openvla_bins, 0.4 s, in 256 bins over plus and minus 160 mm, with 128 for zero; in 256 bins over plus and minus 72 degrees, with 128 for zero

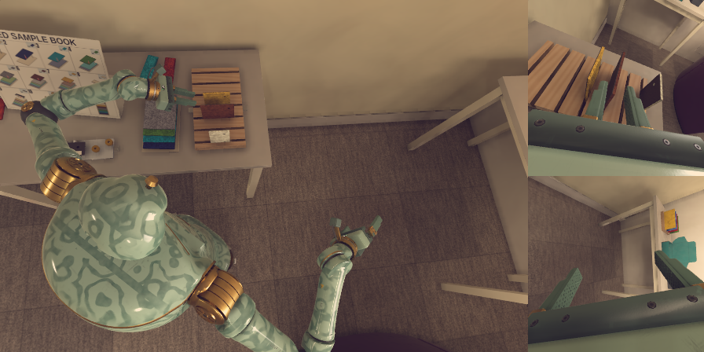R 315 159 924, 60 -37 71, 59 -40 -70, 110. L -255 -273 1016, 80 4 59, 21 92 -34, 26. Base. Camera 1102, 10 -26 -96

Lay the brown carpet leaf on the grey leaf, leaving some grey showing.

128 128 128 128 128 128 255 152 133 144 136 123 140 61 128 128 128
